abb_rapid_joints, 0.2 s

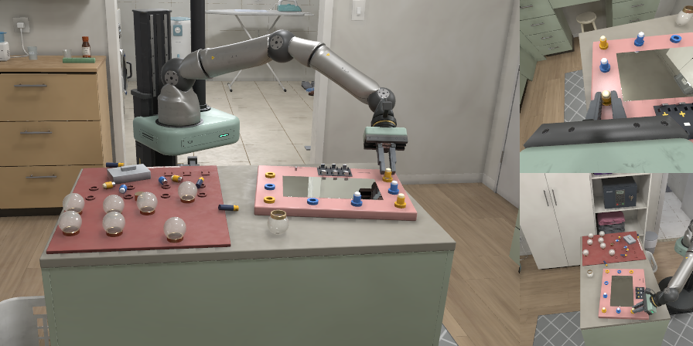R joints -33 66 -24 52 -34 47 -92, 811 167 53, 58 -50 -64, -65 -76 0, 16. Torso joints 501. Base. Camera 1679 -989 563, -72 60 -35, 63 78 3
MoveAbsJ [-33.3,66.1,-23.5,52.2,-33.7,47.0,-92.4], vmax, fine, tool0;
g_MoveTo 16.2;
Set_torso [501.2];
Set_base [0.0,0.0,0.0];

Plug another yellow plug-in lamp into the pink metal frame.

MoveAbsJ [-33.3,66.3,-23.5,52.1,-33.6,47.1,-92.3], vmax, fine, tool0;
g_MoveTo 0.0;
Set_base [0.0,0.1,0.0];
